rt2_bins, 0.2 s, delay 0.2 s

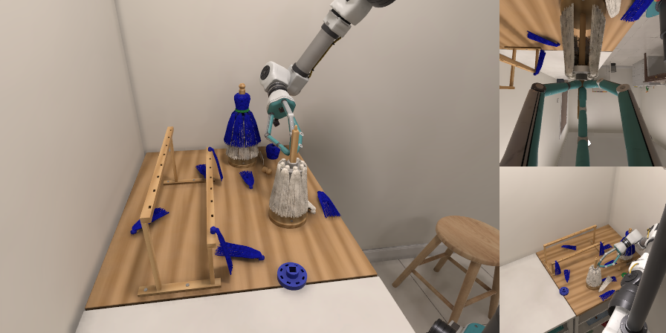R 328 -582 193, 45 77 -46, -64 64 43, 4, tips 0 -10 199, 7 4 199, -7 4 199. Base. Camera 825 -127 518, -54 -68 -49, -79 62 1

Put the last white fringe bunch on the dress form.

0 114 122 123 110 138 125 241 128 127 128 129 129 128 127 128 128 128 128 128
